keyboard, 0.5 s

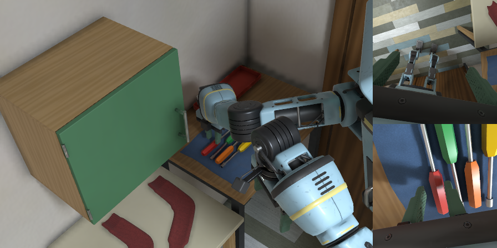R -4 1224 1198, 0 100 2, 73 1 -68, 31. L 114 852 619, 1 100 0, -34 0 94, 110. Base. Camera 1266, -6 69 72, 100 8 0

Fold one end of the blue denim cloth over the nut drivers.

R> a27 f16 w59 x3
